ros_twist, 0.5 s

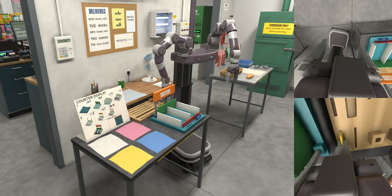R 58 -408 53, -1 -1 -100, -96 -27 1, 3. L 458 -25 293, 0 0 -100, 0 -100 0, 94. Base. Camera 1468 -1557 832, -77 52 -37, 56 83 -1

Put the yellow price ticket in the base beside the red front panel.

right_twist: {linear: {x: 0.001, y: -0.021, z: 0.124}, angular: {x: 0.01, y: 0.00, z: -0.01}}
right_gripper: {position: 0.000}
left_twist: {linear: {x: 0.000, y: 0.000, z: 0.000}, angular: {x: 0.00, y: 0.00, z: 0.00}}
left_gripper: {position: 0.094}
cmd_vel: {linear: {x: 0.000, y: 0.000}, angular: {z: 0.000}}
